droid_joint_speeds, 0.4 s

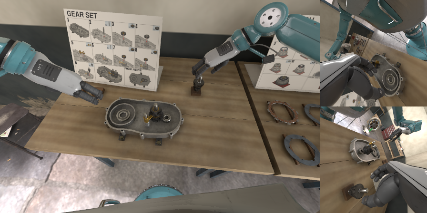R joints 86 57 -72 94 110 -67 -75, 537 -228 135, 32 5 -95, -17 98 -1, 55, tips 15 12 125, 24 82 126, 6 82 126. L joints 80 61 -57 121 108 -74 -58, 422 178 185, 31 -6 -95, 34 94 5, 47, tips 15 -16 125, 24 -78 126, 6 -78 126. Torso joints 255. Base. Head -6 55. Camera 161 -8 479, 57 -6 -82, -11 -99 0

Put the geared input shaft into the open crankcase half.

[0.00, -0.05, -0.11, -0.08, 0.01, 0.09, -0.08, 0.43, 0.000, 0.000, 0.000, 0.000, 0.000, 0.000, 0.000, 0.000, 0.000, 0.00, 0.00, 0.00, 0.00, 0.00, 0.00, 0.00, 0.51, 0.000, 0.000, 0.000, 0.000, 0.000, 0.000, 0.000, 0.000, 0.000, -0.002, 0.000, 0.000, 0.000, 0.00, 0.00]
